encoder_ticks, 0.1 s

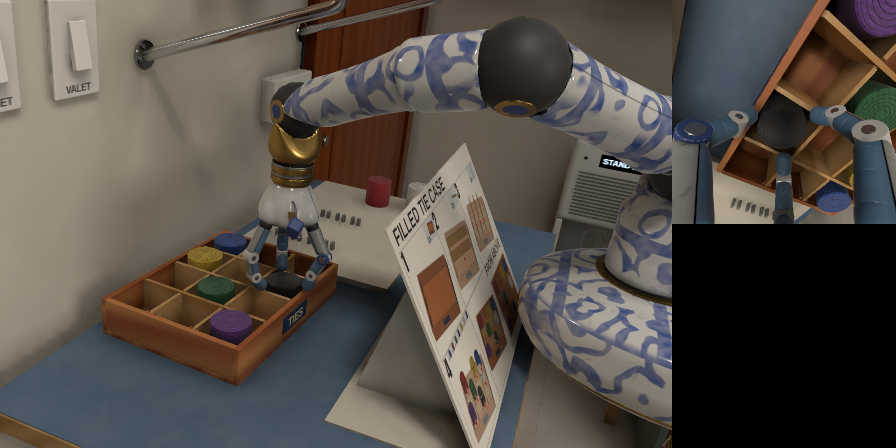R joints -53 68 -65 90 66 67 -27, 564 132 892, 0 1 -100, 100 1 0, 62, tips 0 -39 147, 34 19 147, -34 19 146. Torso joints 581. Base. Camera 213 905 1337, 31 -87 -39, -92 -37 10
1442,2817,1309,3067,2798,2812,1744,62,0,-39,147,34,19,147,-34,19,146,581,0,0,2048

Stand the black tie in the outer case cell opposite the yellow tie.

1444,2820,1309,3060,2796,2813,1748,62,0,-39,147,34,20,147,-34,19,147,581,0,0,2048
